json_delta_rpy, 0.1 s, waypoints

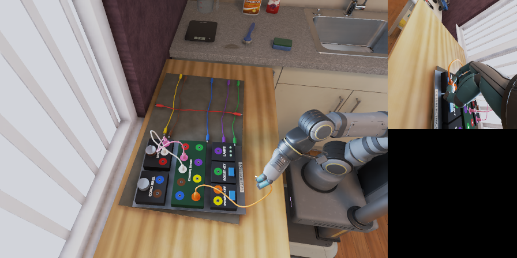R 376 197 1005, 24 -7 -97, 58 81 8, 2, tips 15 28 90, 16 49 91, 5 38 53. Base. Camera 526 507 1623, 9 -61 -79, -99 -14 -1

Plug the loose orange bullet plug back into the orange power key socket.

{"arm": {"position": {"x": 4.5, "y": 4.4, "z": 48.6}, "rotation": {"roll": 13.0, "pitch": 13.8, "yaw": -3.2}, "grip": 0.00, "thumb": {"thumb_x": 0.8, "thumb_y": 4.9, "thumb_z": -2.2}, "index": {"index_x": 0.9, "index_y": -4.9, "index_z": -1.5}, "middle": {"middle_x": 0.0, "middle_y": 0.1, "middle_z": 0.0}}, "base": {"forward": -0.2, "left": -0.3, "turn_left": 0.0}}
